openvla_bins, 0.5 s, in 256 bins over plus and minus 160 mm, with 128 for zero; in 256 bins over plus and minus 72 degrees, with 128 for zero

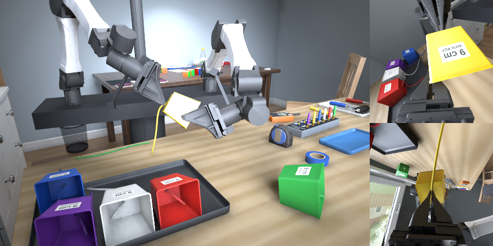R -70 -63 748, 86 51 6, 7 -23 97, 2. L 2 -19 714, -92 38 -1, 0 2 100, 1. Camera 364, -3 -94 -34

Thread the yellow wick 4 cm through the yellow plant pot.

129 128 128 127 129 131 45 128 128 128 128 128 128 0
